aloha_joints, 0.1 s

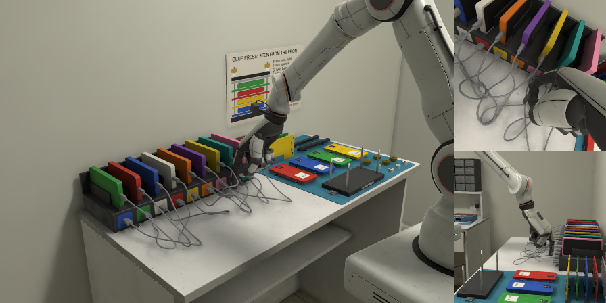R joints 2 29 102 9 42 -31, 631 51 59, -36 13 -92, 93 14 -35, 0, tips 46 111 134, 41 155 173, 7 58 91, -14 53 84, -31 53 78. Torso joints 518. Base. Camera -288 748 572, 79 -51 -34, -55 -84 -2
[0.040, 0.501, 1.774, 0.152, 0.726, -0.541, 0.00, 0.046, 0.111, 0.134, 0.041, 0.155, 0.173, 0.007, 0.058, 0.091, -0.014, 0.053, 0.084, -0.031, 0.053, 0.078, 0.518, 0.000, 0.000, 0.000]

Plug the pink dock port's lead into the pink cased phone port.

[0.037, 0.513, 1.754, 0.145, 0.736, -0.536, 0.00, 0.046, 0.110, 0.134, 0.041, 0.156, 0.172, 0.007, 0.057, 0.091, -0.014, 0.053, 0.084, -0.031, 0.053, 0.079, 0.518, 0.000, 0.000, 0.000]
